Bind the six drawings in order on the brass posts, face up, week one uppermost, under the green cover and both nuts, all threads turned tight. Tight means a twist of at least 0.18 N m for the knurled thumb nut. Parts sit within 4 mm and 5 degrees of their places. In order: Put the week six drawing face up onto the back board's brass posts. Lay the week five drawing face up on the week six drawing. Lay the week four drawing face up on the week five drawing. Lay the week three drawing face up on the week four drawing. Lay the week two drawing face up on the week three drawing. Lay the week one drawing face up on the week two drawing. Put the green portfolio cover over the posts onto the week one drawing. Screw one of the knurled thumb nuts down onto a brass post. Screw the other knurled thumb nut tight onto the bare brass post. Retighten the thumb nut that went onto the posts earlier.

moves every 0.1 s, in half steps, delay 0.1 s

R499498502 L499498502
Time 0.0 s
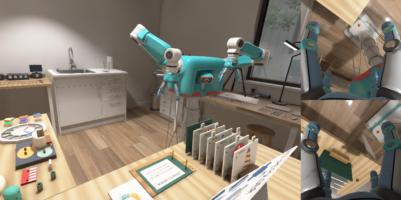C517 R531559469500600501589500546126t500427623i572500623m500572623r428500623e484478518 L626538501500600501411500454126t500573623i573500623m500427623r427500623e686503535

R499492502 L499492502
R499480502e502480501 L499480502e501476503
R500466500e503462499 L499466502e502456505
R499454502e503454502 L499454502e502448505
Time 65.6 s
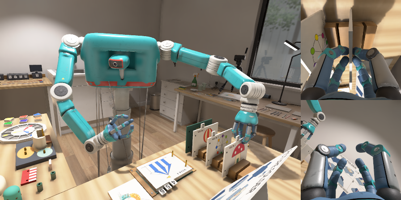C517 R482573407575436483466485407029t500479623i522500623m500521623r479500623e397558443 L605588405493598483598504483011t500511624i512500624m500487623r488500624e594515482

Lt500495497i494500497m500506497r506500497
Lt500487491i482500488m500517489r517500488
Lt500479486i471500479m500527480r526500479
Lt500479485i470500476m500529477r529500476
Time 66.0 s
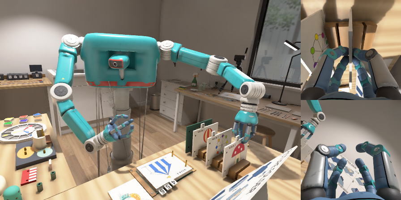C517 R482573407575436483466485407029t500479623i522500623m500521623r479500623e397558443 L605587405493598483598504482006t500509623i511500623m500489623r491500623e594515482

Li471500477m500528478r527500478
L499492502
L498468503
L497440505
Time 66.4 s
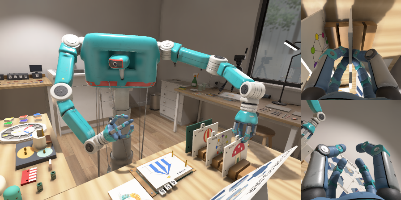C517 R482573407575436483466485407029t500479623i522500623m500521623r479500623e397558443 L605585405493598483598504482004t500508622i509500622m500490622r492500622e595514483

R498496503 L493410508e519450520
L488390509e519440520
L484380507e514440512
L479382504502498501500
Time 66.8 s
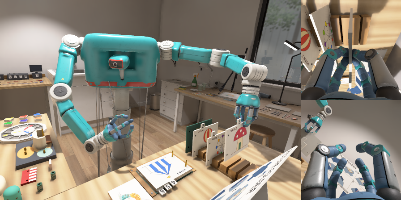C517 R482573407575436483466485407029t500479623i522500623m500521623r479500623e396558443 L602563407493598483598504483004t500508622i509500622m500490622r492500622e598502487

L462390499506490506500
L439406494509480512500
L416432487515466518500
L398460482521454523500
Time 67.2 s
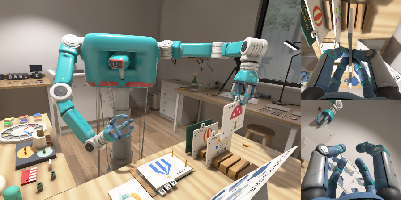C517 R482573407575436483466485407029t500479623i522500623m500521623r479500623e396558443 L592544406489598487599510494004t500508622i509500622m500490622r492500622e598495486

L387482481525448525500
L387494481525446525500e469508453
L387500481525446525500e470510456
L387504481524446527500e471512461
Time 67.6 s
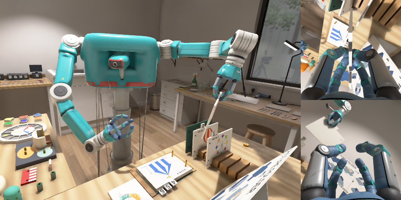C517 R482573407575436483466485407029t500479623i522500623m500521623r479500623e396558443 L564541400471596498587527541004t500508622i509500622m500490622r492500622e590496472

L387508481523446529500
L388508479525446530500
L390512480524448532500
L390514480523452533500
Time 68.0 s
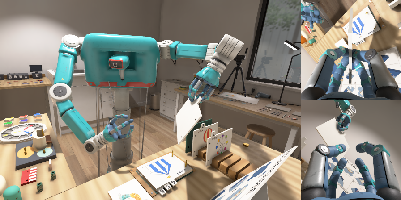C517 R482573407575436483466485407029t500479623i522500623m500521623r479500623e396558443 L539544395450587499556533576004t500508622i509500622m500490622r492500622e583502465

L395518483523456533500
L404520488522462531500e478532483
L423522494518474521500t500481487m501528478e481528489
L445520499509484512500e486524492
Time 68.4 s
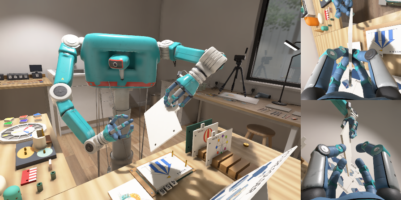C517 R482573407575436483466485407029t500479623i522500623m500521623r479500623e396558443 L517548392433574496525528593004t500508622i509500622m500490622r492500622e578509461

L471512502503494506500
hold
L502496501500500500500
hold
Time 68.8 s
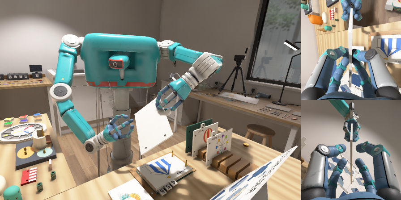C517 R482573407575436483466485407029t500479623i522500623m500521623r479500623e396558443 L514550392431572496522527594004t500508622i509500622m500490622r492500622e577511461

R501496503t500501500i499500500m500499500
R505488503
R511480504
R519476499
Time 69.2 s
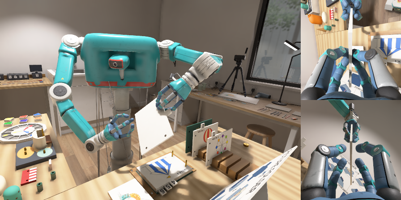C517 R484571407575436483466485407028t500480623i521500623m500521623r479500623e396557442 L514550392431573496522526594004t500508622i509500622m500490622r492500622e577511461

R524472498t500504500i496500500m500496500r503500501
R530472496r504500501
R528474495t500501500i498500500m500498500r502500500
R520480497t500506497i491500496m500490496r508500496
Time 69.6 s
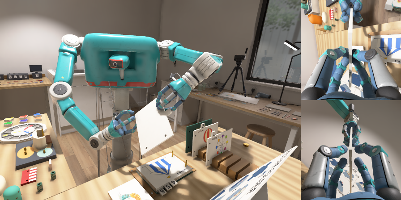C517 R490566406575436483466485407022t500483623i518500623m500518623r482500624e398555441 L514550392431573495522527594004t500508622i509500622m500490622r492500622e577511461

R512484500t500501500i499500500m500499500r502500500e508490490
R506490501 Lm501528478
R502496501t500498501 Lm501528478
Lm501528478
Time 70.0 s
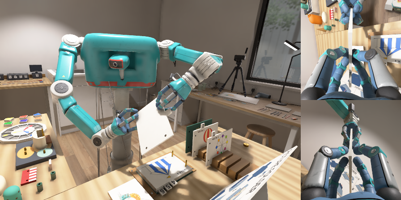C517 R491564405575436483466485407019t500484623i516500623m500516623r484500623e400554439 L514550392431573495522527594004t500508622i509500622m500490622r492500622e577511461

Rt500505500i496500500m500495500r505500500 Lm501528478
Rt500505500 Lm501528478
Rt500505500i495500500r506500500 Lm501528478
Rt500505500i495500500m500494500r506500500 Lm501528478
Rt500505500i495500500m500494500r506500500 Lm501528478
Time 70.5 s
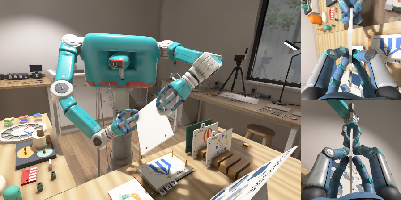C517 R491564406575436483466485407011t500488623i513500623m500512623r488500624e400554439 L514550392431573495522527594004t500508622i509500622m500490622r492500622e577511461

Rt500501500i498500500m500498499r502500499 Lt501482488m502528478
Rt500509494i487500492m500486491r515500491 Lm502528478r528500478
Rt500518487i475500481m500474480r526500480 Lm502528478
Rt500523482i468500473m500467472r533500472 Lm502528478
Rt500522484i470500476m500469474r531500474 Lm502528478
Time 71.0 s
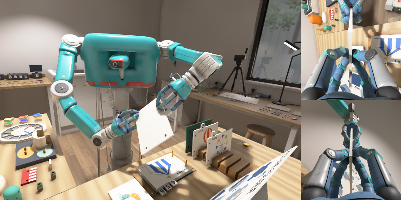C517 R491564405575436483466485407004t500492622i509500622m500509622r491500623e400554439 L514550392431573496522526594004t500508622i509500622m500490622r492500622e577511461

Rt500521485 Lm502528478
Lm502528478
L499496502m502528478
Lm502528478
Lt501482488m502528478
Lt501482488m502528478
Lt501482488m502528477
Lt501482488m502528477
Lt501486491i477500484m502523484r522500484
Lt500495498i492500496m501508496r508500496
Lt500501500i501500500m500499500r499500500
Lt500502500i502500500m500498500r498500500
Lt500503500i503500500m500497500r497500500
Lt500504499i504500499m500496499r496500499
Lt500510500i509500500m500490500r490500500
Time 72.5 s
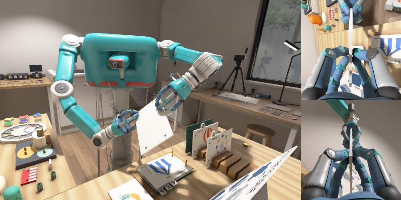C517 R491564406575436483466485407004t500492622i509500622m500509622r491500623e400554440 L514550392431573496522527594009t500511623i512500623m500488623r489500623e577511461

Lt500511500r489500500
Li506500501m500495501r490500500
Lt500502501r495500501
L501496503t500499500r500500501
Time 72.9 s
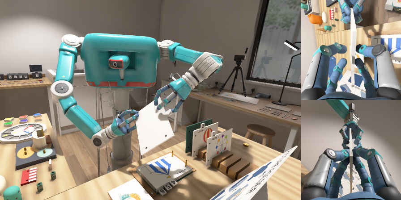C517 R491564406575436483466485407004t500492622i509500622m500509622r491500622e400554439 L514550392431573495522527594029t500522623i520500623m500480623r478500622e577511461

L508490502
L516480504
L528468504
R496496503503500499500 L534462505i499500500m500501500r502500499
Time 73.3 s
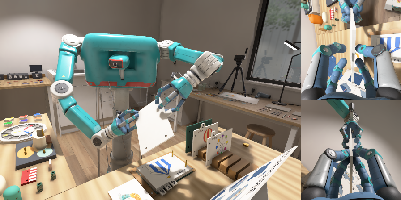C517 R491564406575436483466485407004t500492622i509500622m500509622r491500622e399554439 L516548392431573495522527594027t500521623i520500623m500480623r479500624e579509462

R478502499511500501500 L530470503497508494500t500499500r501500500
R456506496522500501500 L523486504493516487500
R438498488543500501500 L511504501490524481500
R432488483559498501500 L503518504489532475500
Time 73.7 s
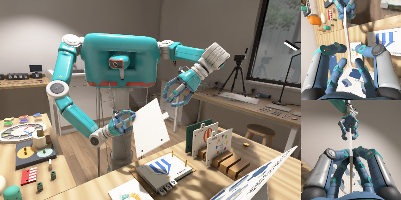C517 R485565404576440474466498406004t500492622i509500622m500509622r491500622e387554439 L523543392436577498531528591026t500520623i520500623m500481623r480500623e578505461

R440484480565496498500 L496528503490536474500m500499500
R456488480568496492500 L495532502491536475500
R478498478572494485500 L495534502491538475500
R494508478571494480500e483500506 L497536501491538475500
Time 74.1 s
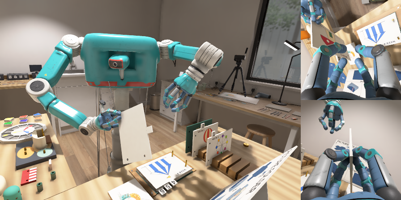C517 R474564399576456452468539414004t500492622i509500622m500509622r492500622e372552440 L522549392451587506556526578026t500520623i519500623m500480623r480500623e573505457

R508516482569492475500e503504504 L497540501493538476500
R519522483569492470500e515512506 L500540500493540476500
R528530483570492466500e527518508 L502542501495540476500
R533532482569494463500e536518509 L505542503496538475500
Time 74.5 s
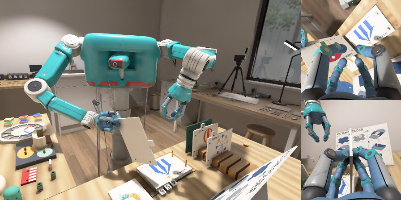C517 R475568394573474437484583447004t500492622i509500622m500509622r492500622e371554441 L523559392471595513581517556026t500520623i519500623m500480623r480500623e566505452

R539536483567496462500e543520508 L506542501498540476500
R541542484566498459500 L506544501499540477500
R543548485565500458500 L506544501499538477500
R541550484563500457500 L509540500500538479500
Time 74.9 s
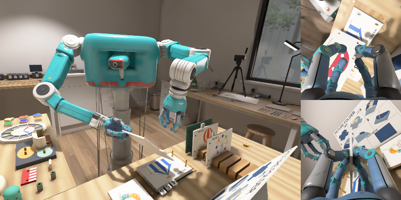C517 R485578389570490429517598503004t500492622i509500622m500509622r492500622e383559445 L525571393497598517597499525026t500520623i519500623m500480623r480500623e556507448

R537558486559502460500 L509538500502534480500
R534564489552504465500 L506534501503530483500
R522558494533504477500 L505528503502524488500e475506491
R510544499516502488500 L505522503501518489500
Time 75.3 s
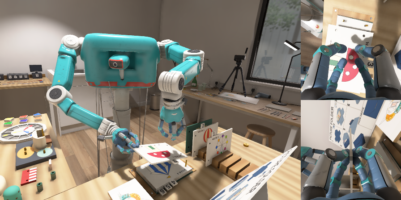C517 R492591386568500426541583538004t500492622i509500622m500509622r492500622e393562448 L527579392513598518599487502026t500520623i519500623m500480623r480500623e551510446

R504522500 L502510501501510494500
R500504500501500498500 L499500502501504498500
L501496503
hold
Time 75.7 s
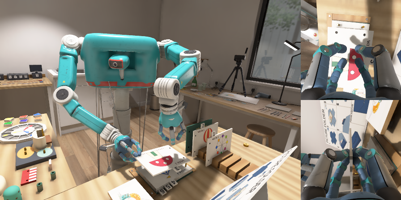C517 R494597385567502426546578543004t500492622i509500622m500509622r492500622e398562449 L528582392519597518598482492026t500520623i519500623m500480623r480500623e548510445

R501496503
R507494508t500520486i471501476m500469474r530501475
R515494515499500502500
R518500517
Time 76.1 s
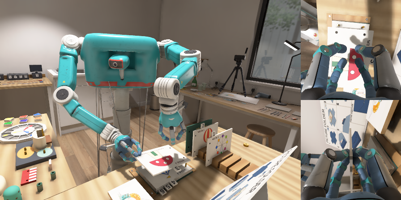C517 R494597386567502426546578543004t500492622i509500622m500509622r492500622e399562449 L528582392519597518598482493026t500520623i519500623m500480623r480500623e548510445

R516506516499500502500
R512508511i471501476m500469473r530501475
R504510505i471501476r530501475
R501504503i471501476r530501475
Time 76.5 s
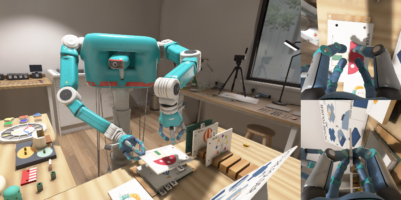C517 R498599389567502426545579543004t500492622i509500622m500509622r492500622e403563451 L528582392519597518598482493026t500520623i519500623m500480623r480500623e548510445

Ri471501476r530501475
Ri471501476r530501475
Ri471501476r530501475
R499498502i471501476r530501475
Ri471501476r530501475
R501500503i471501475r530501475
